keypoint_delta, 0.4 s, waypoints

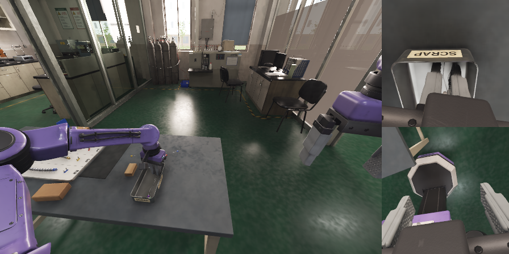R 273 189 175, 0 100 0, 96 0 -27, 94. L -160 513 417, 0 100 0, 95 0 -31, 14. Base. Camera 533, 0 54 84, 100 0 0

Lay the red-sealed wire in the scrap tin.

L496457505500499502499499498 B500500500
